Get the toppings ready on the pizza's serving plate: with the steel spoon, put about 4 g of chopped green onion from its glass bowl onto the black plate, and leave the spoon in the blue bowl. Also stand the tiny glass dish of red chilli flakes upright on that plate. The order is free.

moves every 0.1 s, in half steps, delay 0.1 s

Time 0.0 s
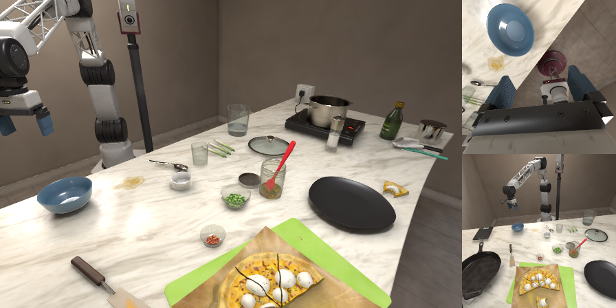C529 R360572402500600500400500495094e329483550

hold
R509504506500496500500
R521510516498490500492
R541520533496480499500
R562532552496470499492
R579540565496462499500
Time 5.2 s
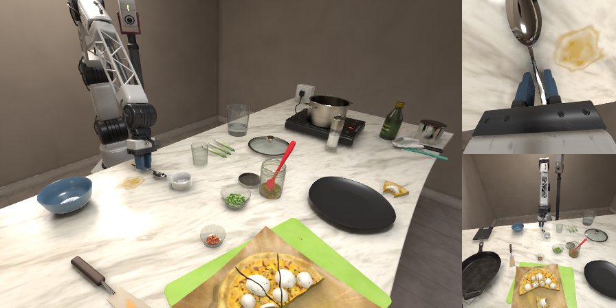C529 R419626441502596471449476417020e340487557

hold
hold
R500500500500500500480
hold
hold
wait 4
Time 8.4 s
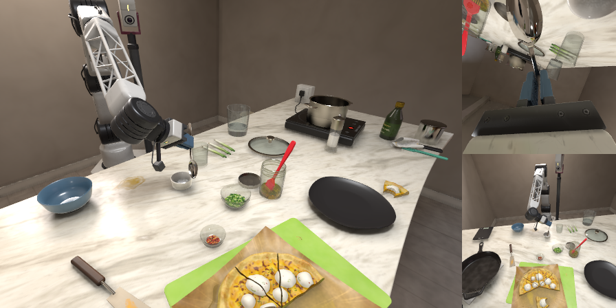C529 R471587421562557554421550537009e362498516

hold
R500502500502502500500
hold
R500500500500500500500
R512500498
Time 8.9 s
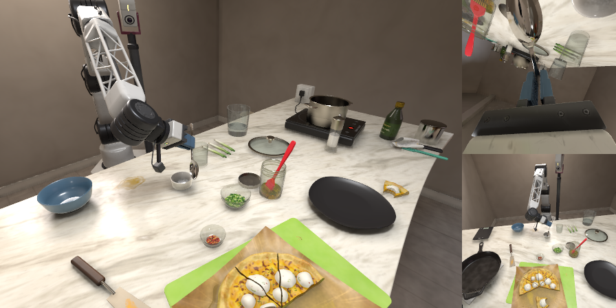C529 R471587421563556553423550539009e362498516

R531504494
R563510490498500500500
R597514486498500498500
R621516484498500498500
R629520480498502498500
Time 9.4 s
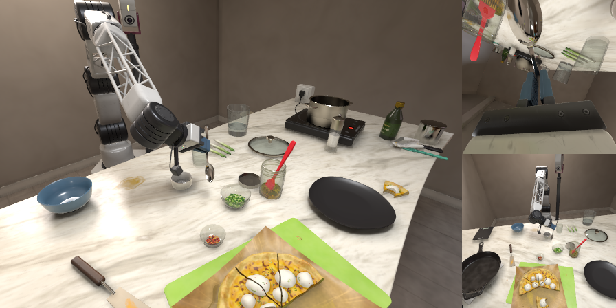C529 R487589418563557553423551538009e369502512

R615528485496502499500
R584546491
R550554497
R525554504
R511544504500506498500
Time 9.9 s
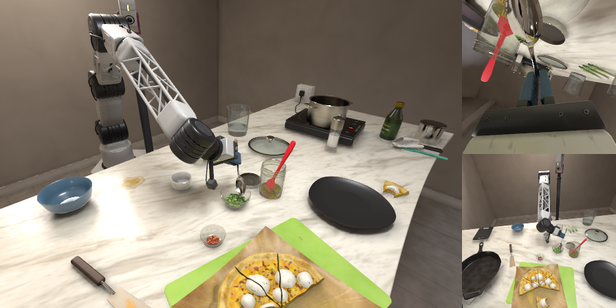C529 R509599416564557551423552537009e385512503

R508532501495516497500
R512524500491528496500
R518518499486538492500
R518520499482544491500
R516520501476544490500
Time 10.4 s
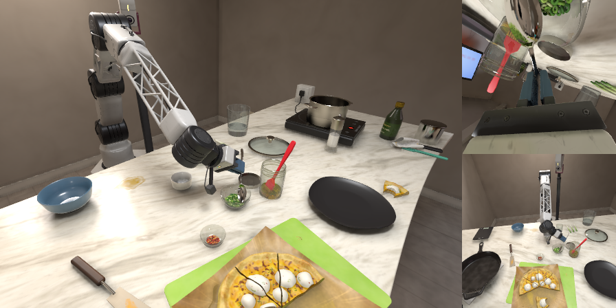C529 R513607416576557532435558549009e384511506

R513526504470540493500
R507528503466536494500
R499526504469530498500
R491516504478524502500
R480510504489516504500
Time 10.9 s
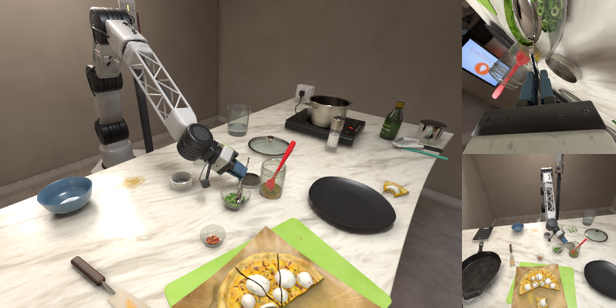C529 R515613417583556492455574549009e381506518

R476506504495506505500
R473502507498492511500
R469502508501476518500
R466500504504464524500
R467500500503460528500
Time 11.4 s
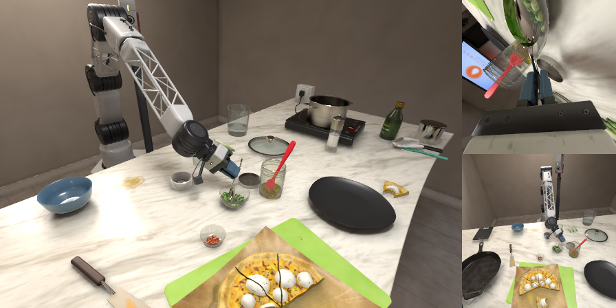C529 R508614418577563495445571543009e378504520

R471500497501458528500
R475502495502458530500
R476502492498462533500
R480502493492464536500
R483504495488466537500
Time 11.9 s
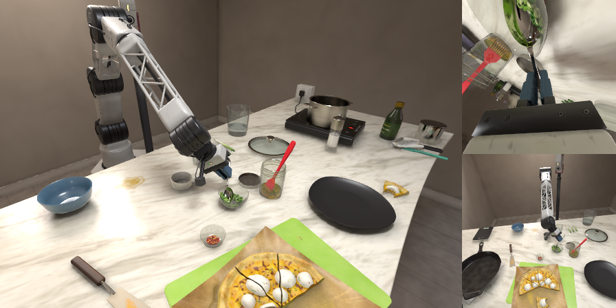C529 R501614417555581519417552518009e380505514

R485506495486468537500
R487506496485470537500
R491506498481474540500
R493508497479476540500
R495506497477478539500
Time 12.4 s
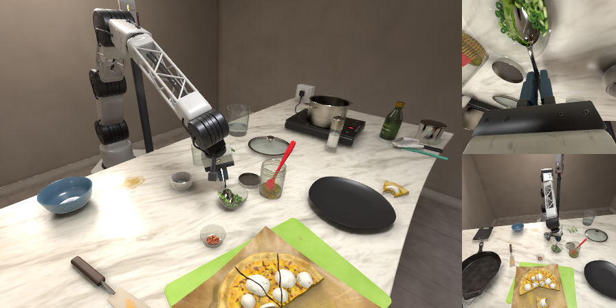C529 R497616416519597516403521489009e386508512

R496506499477478539500
R498506500475482539500
R502506502470486536500
R507502503467490530500
R509498504465492519500
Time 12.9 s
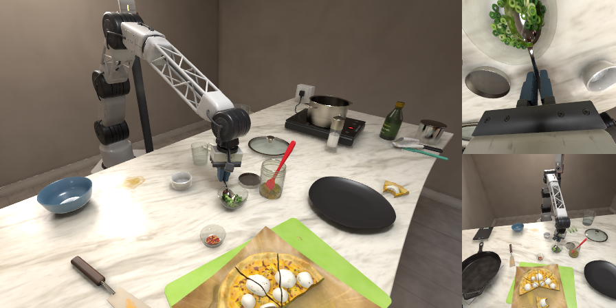C529 R497617416485599493405484473009e394510515

R507494505466496504500
R507486507468500490500
R505482505468500481500
R505478503472498479500
R505482503476498478500
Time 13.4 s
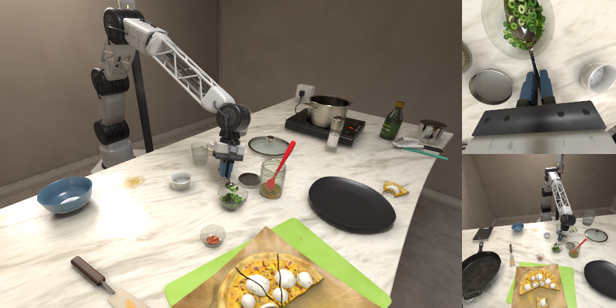C529 R498614417489593465405480477009e393506523

R502486502485498483500
R500490502492498491500
hold
hold
hold
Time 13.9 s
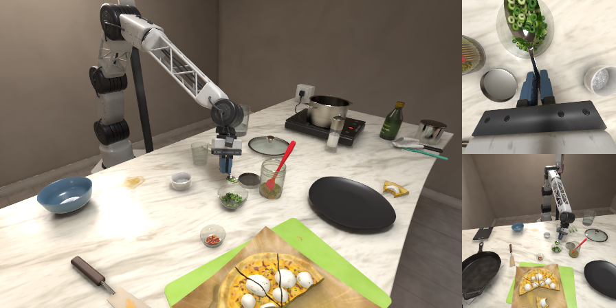C529 R499612417498590456404487477009e388503528

hold
hold
R506486499
R514470501500496500500
R527446503500494500500
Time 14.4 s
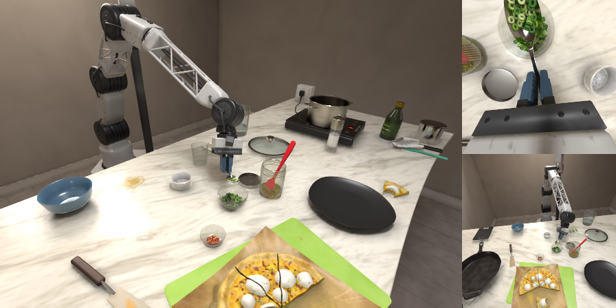C529 R500610417498590456404487477009e388503528

R537428503502492500500
R544416506502490500500
R550414507502490498500
R556418508502488498500
R562422507502488498500
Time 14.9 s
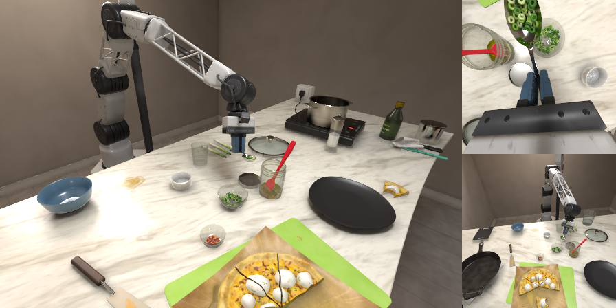C529 R511590419503590457406488469009e388501530

R569432508502486498500
R575438509502486498500
R581450509502486500500
R587454510502484500500
R589466510502484498500
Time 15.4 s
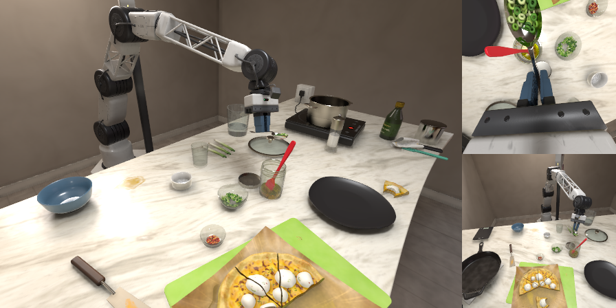C529 R530574421509591460410489457009e396505528

R591476508502484498500
R593484509502484498500
R593492509504484497500
R595498509504484497500
R595504509502484498500
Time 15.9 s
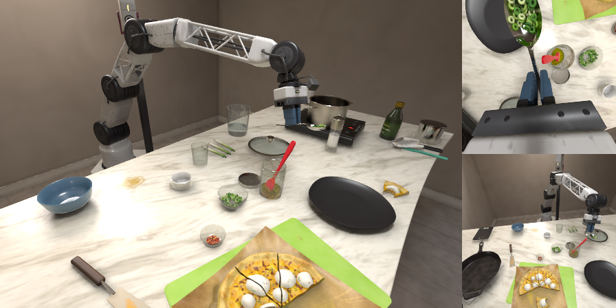C529 R554569423515592464418492444009e412515524

R593512509502482498500
R591522508502482500500
R587536506504482499500
R580552506504484497500
R562570503502484498500
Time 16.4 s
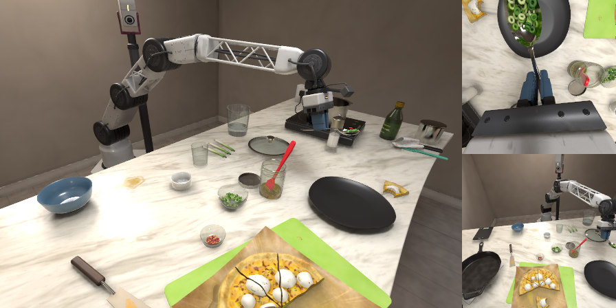C529 R578575426521593470428494431009e430531518

R543586500502486500500
R520598496502490500500
R503606495502492500500
R495600497502492500500
R495596497503492504500
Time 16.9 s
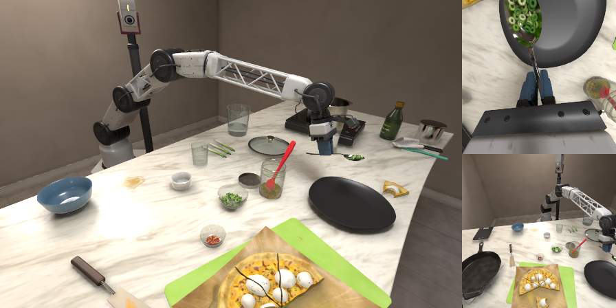C529 R586598425525593474435496424009e437541515

R495576495506494519500
R493550495508494535500
R495532493507492548500
R496522489504490552500
R497510484492486554500
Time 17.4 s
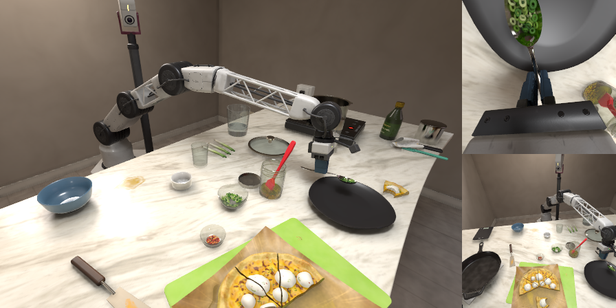C529 R584614424501598480443484419009e446553510

R498498480482478554500
R500488478473474552500
R500486478470470548500
R504480479470468546500
R506476477470466544500
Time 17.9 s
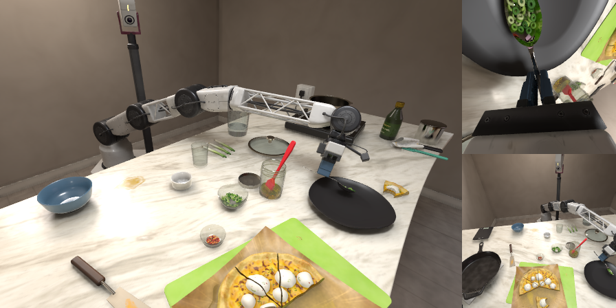C529 R584613418465584458477449417009e461577509

R506474479470464544500
R508472478469460542500e506498523
R510474478469458540500
R512474479468458536500
R515476481470456536500
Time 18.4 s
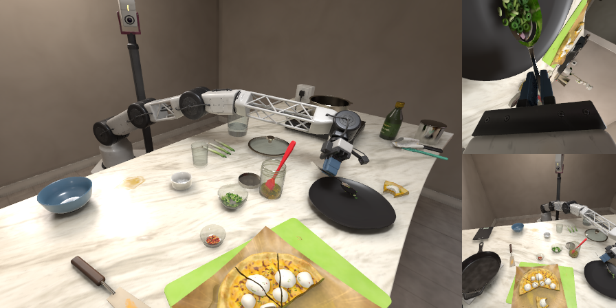C529 R586607412459553426527429435009e464581514

R515476483472454534500
R515476483472452534500
R517478485471452532500
R519482484473450529500
R518480487474450527500
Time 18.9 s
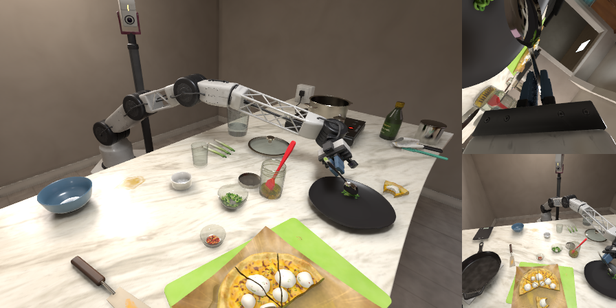C529 R590602408484522404568432473009e458567518

R515478491480458522500
R511474496486470515500
R502468498494486501500
R494462499502502487500
R484458501511516470500
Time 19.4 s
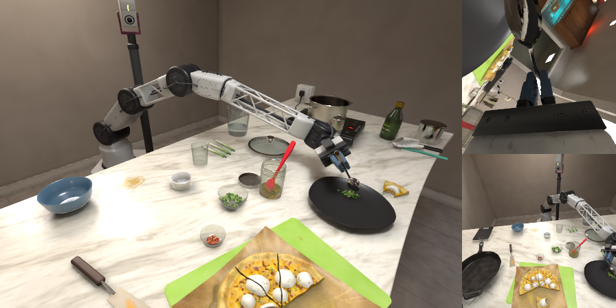C529 R593595406507509401579438500009e451557519

R476450502516524454500
R474442503522526445500
R476442504526524442500
R480446504528520442500
R484456503527516448500
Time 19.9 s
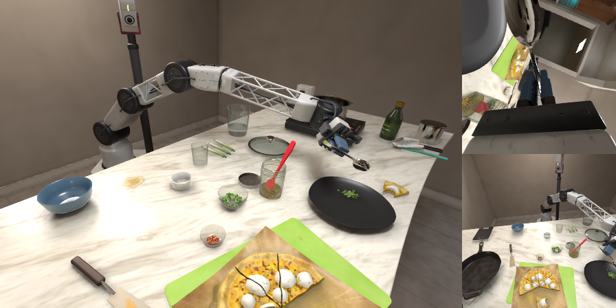C529 R587582406495527404543413474009e449553520

R490468502521512461500
R494478501514506475500
R498492500508502486500
hold
R500500500500500500500
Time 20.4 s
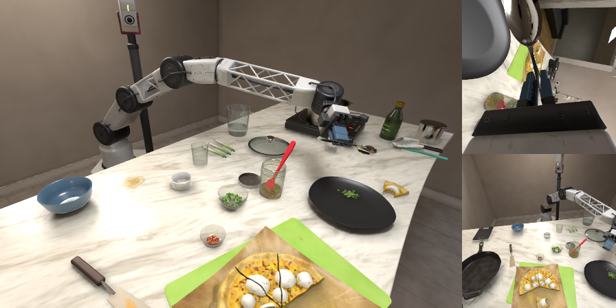C529 R585576407497541409516410459009e445548520

hold
hold
R488492502508508499500
R472484505519516494500
R452470507530528488500
R439464509540538485500
